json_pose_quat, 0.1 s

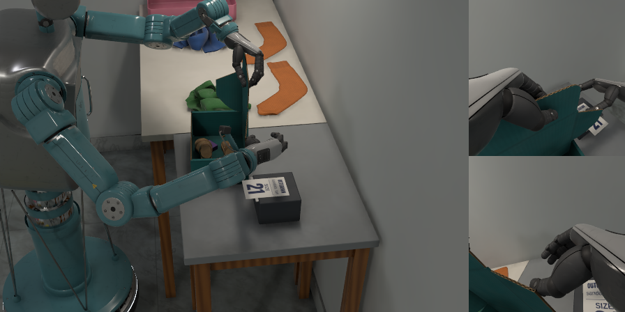R 632 -251 194, 6 95 -31, 100 -6 0, 39, tips 15 20 124, 21 74 125, 4 74 125. L 606 -122 285, -14 -61 -78, -97 23 -1, 0, tips 17 -42 123, 20 -55 124, 5 -53 124. Base. Camera 387 -1530 1119, 10 79 -60, 99 -13 0
{"right": {"position": [0.632, -0.251, 0.194], "rotation": [0.401, -0.591, -0.554, -0.427], "gripper": 0.039, "thumb": [0.015, 0.020, 0.124], "index": [0.021, 0.074, 0.125], "middle": [0.004, 0.074, 0.125]}, "left": {"position": [0.606, -0.122, 0.285], "rotation": [0.256, 0.585, -0.742, 0.206], "gripper": 0.000, "thumb": [0.017, -0.042, 0.123], "index": [0.020, -0.055, 0.124], "middle": [0.005, -0.053, 0.124]}, "base": [0.000, 0.000, 0.000]}

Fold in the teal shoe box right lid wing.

{"right": {"position": [0.611, -0.244, 0.193], "rotation": [0.403, -0.590, -0.554, -0.427], "gripper": 0.040}, "left": {"position": [0.606, -0.123, 0.279], "rotation": [0.256, 0.586, -0.742, 0.201], "thumb": [0.019, -0.066, 0.111], "index": [0.020, -0.040, 0.118], "middle": [0.005, -0.045, 0.120]}}
